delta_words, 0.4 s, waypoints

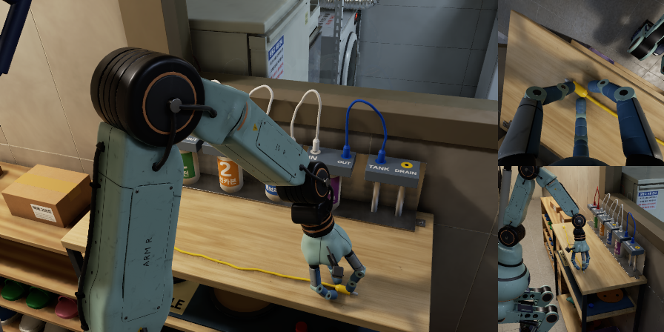R 143 699 580, 29 95 -11, -88 32 36, 24, tips 0 -19 146, 18 10 147, -18 10 146. Base. Camera 718, -3 57 82, 100 5 0

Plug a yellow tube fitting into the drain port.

R right 1 down 2 near 1 tipaway 0 open 3t500496502i499500500m500500500 B500500500
